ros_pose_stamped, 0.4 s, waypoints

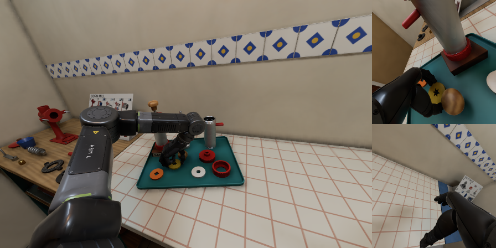R 528 -219 1140, -1 0 -100, 100 0 -1, 96, tips 15 -12 123, 21 106 124, 4 106 125, -13 107 122, -28 104 102. L 389 479 873, -1 1 -100, 76 -65 -1, 53, tips 15 -12 124, 24 -80 125, 7 -80 125, -10 -40 63, -21 -40 56. Head 47 21. Camera 137 69 1304, 58 68 -45, 72 -69 -11
right_pose: {position: {x: 0.5281, y: -0.2192, z: 1.1396}, orientation: {x: -0.707, y: -0.707, z: 0.003, w: 0.002}}
right_gripper: {position: 0.0960}
right_thumb: {thumb_x: 0.0149, thumb_y: -0.0120, thumb_z: 0.1231}
right_index: {index_x: 0.0211, index_y: 0.1056, index_z: 0.1242}
right_middle: {middle_x: 0.0039, middle_y: 0.1063, middle_z: 0.1253}
right_ring: {ring_x: -0.0125, ring_y: 0.1067, ring_z: 0.1216}
right_little: {little_x: -0.0281, little_y: 0.1044, little_z: 0.1022}
left_pose: {position: {x: 0.3893, y: 0.4788, z: 0.8732}, orientation: {x: -0.909, y: -0.417, z: 0.002, w: 0.005}}
left_gripper: {position: 0.0526}
left_thumb: {thumb_x: 0.0149, thumb_y: -0.0123, thumb_z: 0.1240}
left_index: {index_x: 0.0236, index_y: -0.0799, index_z: 0.1250}
left_middle: {middle_x: 0.0065, middle_y: -0.0799, middle_z: 0.1251}
left_ring: {ring_x: -0.0098, ring_y: -0.0400, ring_z: 0.0631}
left_little: {little_x: -0.0209, little_y: -0.0397, little_z: 0.0563}
head: {pan: 0.813, tilt: 0.369}

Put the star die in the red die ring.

right_pose: {position: {x: 0.5273, y: -0.2191, z: 1.1401}, orientation: {x: -0.706, y: -0.708, z: 0.002, w: 0.001}}
left_pose: {position: {x: 0.3789, y: 0.4554, z: 0.9056}, orientation: {x: -0.950, y: -0.312, z: 0.002, w: 0.004}}
left_gripper: {position: 0.0374}
left_thumb: {thumb_x: 0.0151, thumb_y: -0.0206, thumb_z: 0.1232}
left_index: {index_x: 0.0235, index_y: -0.0741, index_z: 0.1246}
left_middle: {middle_x: 0.0057, middle_y: -0.0738, middle_z: 0.1241}
left_ring: {ring_x: -0.0097, ring_y: -0.0400, ring_z: 0.0581}
left_little: {little_x: -0.0212, little_y: -0.0408, little_z: 0.0529}
head: {pan: 0.805, tilt: 0.369}
